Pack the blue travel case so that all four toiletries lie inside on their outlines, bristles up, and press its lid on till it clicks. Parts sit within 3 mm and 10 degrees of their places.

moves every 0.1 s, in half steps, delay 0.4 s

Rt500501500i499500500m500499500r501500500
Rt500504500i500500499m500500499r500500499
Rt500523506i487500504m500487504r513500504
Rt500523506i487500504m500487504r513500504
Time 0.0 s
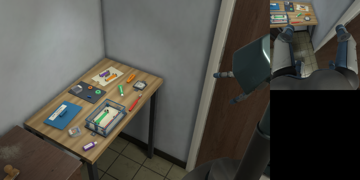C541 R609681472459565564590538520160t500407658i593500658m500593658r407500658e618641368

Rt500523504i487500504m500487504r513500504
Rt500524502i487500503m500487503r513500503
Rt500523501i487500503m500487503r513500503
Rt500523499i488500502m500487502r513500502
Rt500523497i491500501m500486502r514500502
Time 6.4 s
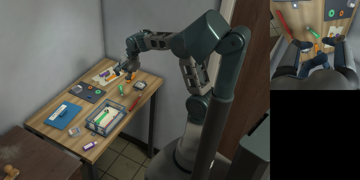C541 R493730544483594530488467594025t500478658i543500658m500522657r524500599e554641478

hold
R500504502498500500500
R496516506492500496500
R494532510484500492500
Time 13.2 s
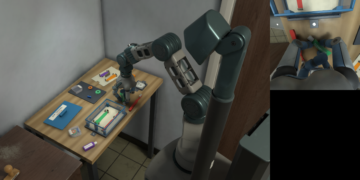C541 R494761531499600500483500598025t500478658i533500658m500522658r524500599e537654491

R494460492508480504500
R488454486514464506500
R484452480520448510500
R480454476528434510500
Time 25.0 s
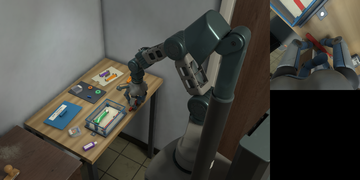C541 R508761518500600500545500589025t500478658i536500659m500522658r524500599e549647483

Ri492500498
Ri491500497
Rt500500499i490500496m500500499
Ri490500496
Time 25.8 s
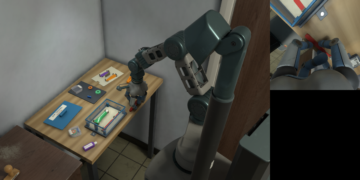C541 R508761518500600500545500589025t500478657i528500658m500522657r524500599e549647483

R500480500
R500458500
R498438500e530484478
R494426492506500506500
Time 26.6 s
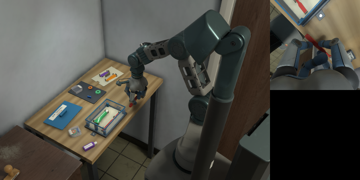C541 R508750518500600500545500589026t500478657i528500658m500522657r524500599e552645480

R433494423522504524500
R421500417506504516500
R419500415490504504500
R423502421476504488500
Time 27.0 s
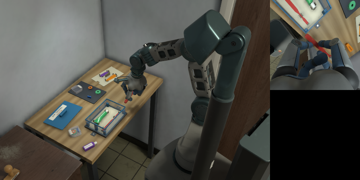C541 R500739509484596522548488587026t500478657i528500658m500522657r524500599e563637465

R431506433470504478500
R445514451470504472500
R462518465474502472500
R480518480482500482500
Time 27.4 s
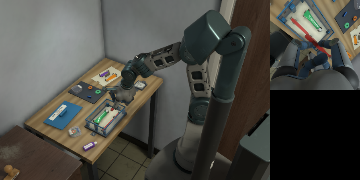C541 R483739492481596519551493586026t500478657i528500658m500522657r524500599e554637463

R492516492492500492500
R500510498
R498506500498500500500
hold
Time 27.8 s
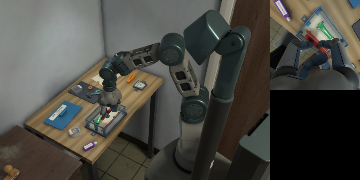C541 R475742483498600502552499585026t500478657i528500658m500522657r524500599e540641466

hold
hold
hold
hold
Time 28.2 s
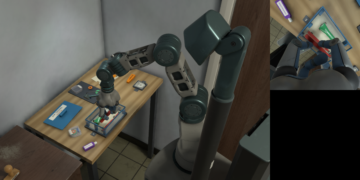C541 R475744483500600499552501585026t500478657i528500658m500522657r524500599e535643467

R500506500
R500514500
R502526500
R502534498502500500500
R504536498
R504534498e492516502
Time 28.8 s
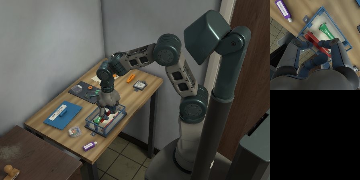C541 R475745483500600499552501585026t500478657i528500658m500522657r524500599e535643468

R504528498
R504524498
R502520498
R500518500
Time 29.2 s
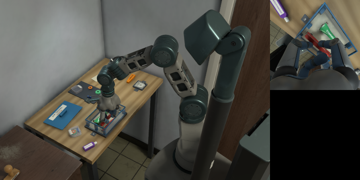C541 R475751482500600500552500585026t500478657i528500658m500522657r524500599e533644468

R500512502
R500508500
R500504500
hold
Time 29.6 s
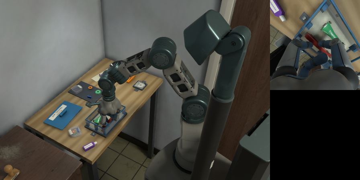C541 R476757482500600500552500585026t500478657i528500658m500522657r524500599e531647468

hold
Rt500500501i504500499m500500501
Rm500498501
Rt500501502i504500499m500497501
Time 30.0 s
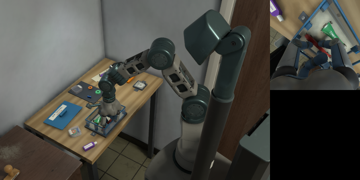C541 R476758482500600500552500585026t500478657i528500658m500522657r524500599e530648469

Ri504500499
Rt500501500i506500501m500500501
Rt500500499i504500501m500502500
hold
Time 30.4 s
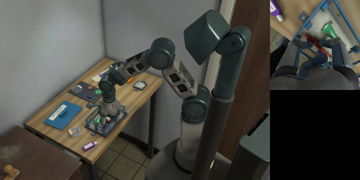C541 R476758482500600500552500585025t500478658i531500657m500522657r524500599e530648469

hold
hold
hold
hold
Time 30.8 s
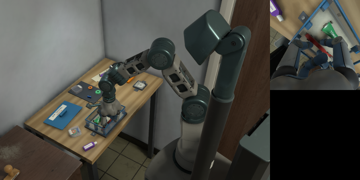C541 R476758482500600500552500585023t500479658i536500658m500521658r524500599e530648469

hold
hold
hold
hold
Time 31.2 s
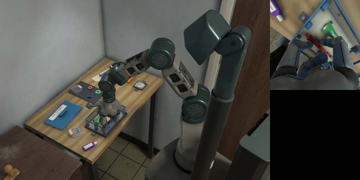C541 R476758482500600500552500585025t500478658i536500658m500522658r524500599e530648469

hold
hold
hold
hold
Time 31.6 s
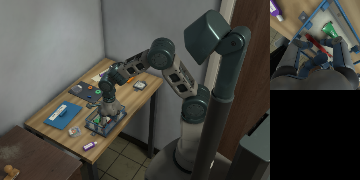C541 R476758482500600500552500585025t500478658i536500658m500522658r524500599e530648469

hold
hold
hold
hold
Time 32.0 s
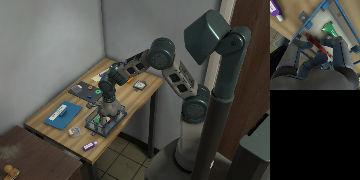C541 R476758482500600500552500585025t500478658i536500658m500522658r524500599e530648469

R500498500
R500494500
R498486500
R498476502
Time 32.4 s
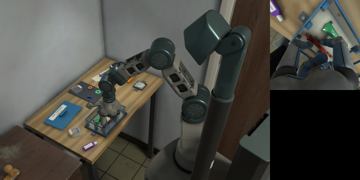C541 R476758482500600500552500585025t500478658i536500658m500522658r524500599e530648469

R496460502500498500500
R496448504500494500500
R494446504504484504500
R494452506510470510500
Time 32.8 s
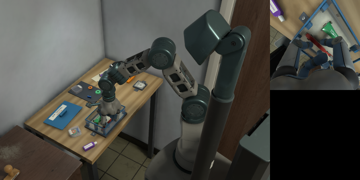C541 R476756482500600500552500585025t500478658i536500658m500522658r524500599e531647468

R494464506518452516500
R494478508524438520500
R494488510530430520500
R494492512534426518500
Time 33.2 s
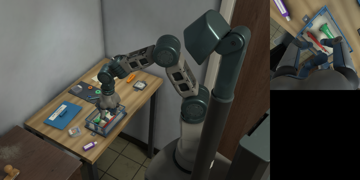C541 R474746483497600502545499589025t500478658i536500658m500522658r524500599e535644467

R492496510536424512500
R492496512538424503500
R490498512536422496500
R490498512534418488500
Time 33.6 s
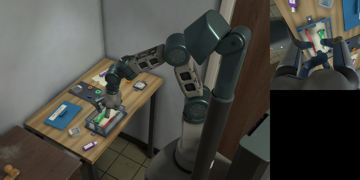C541 R473742486480597515502485599025t500478658i536500658m500522658r524500599e544640463

R490500514534418482500
R488500514532418478500
R488500514532418476500
R488502514532416476500
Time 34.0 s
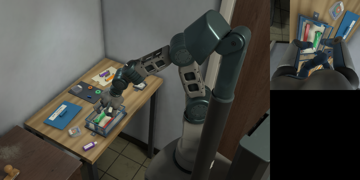C541 R471741488467591524450461578025t500478658i536500658m500522658r524500599e549638461

R490502514528418476500
R488502514522420472500e484512512
R488504514514422466500
R488508514505424462500
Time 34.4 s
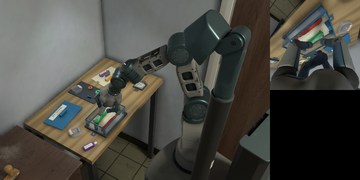C541 R468741492467591525409462517025t500478658i536500658m500522658r524500599e546639463

R486510514497424462500
R486512514494426462500
R490510512490432466500
R490510510488442472500
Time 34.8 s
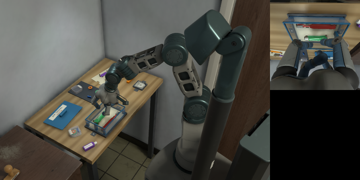C541 R466742494474595519408481467025t500478658i536500658m500522658r524500599e542641465

R494508508490458482500
R496504506494472490500
R498500502498486496500
hold
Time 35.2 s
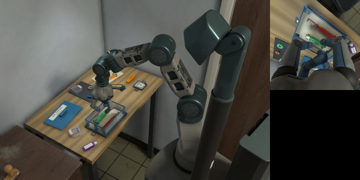C541 R464744496493600505434499425025t500478658i536500658m500522658r524500599e530645471

hold
Ri506500500
hold
hold
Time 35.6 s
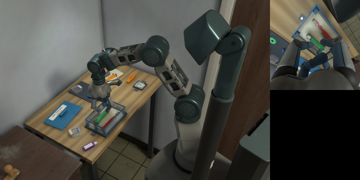C541 R464745497500600500448500414025t500478658i536500658m500522658r524500599e525648474

Ri503500500
hold
hold
hold
hold
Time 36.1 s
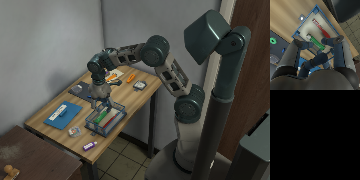C541 R464745497500600500448500415025t500478658i541500658m500522658r524500599e525648474

hold
R498514500
R496530502
R496540502
R498540502
R500530500
R500518500500500500500
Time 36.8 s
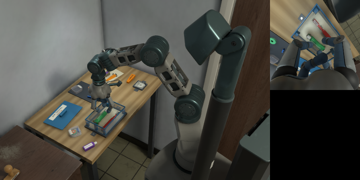C541 R463747497499600500448500415025t500478658i543500658m500522658r524500599e524648474

R504506498
R506502496t500499500
R506500496
R504494498m500500499
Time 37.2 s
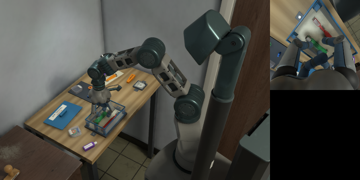C541 R463754498500600500448500415025t500478658i543500658m500522658r524500599e521651475

R500480500t500499500
R498464500
R498458500
R498462502t500501500m500500501
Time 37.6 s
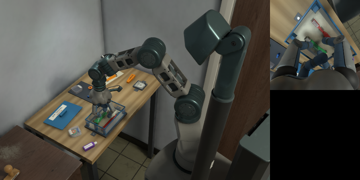C541 R464754497500600500448500415025t500478658i543500658m500522658r524500599e521651475

R500476502
hold
hold
hold
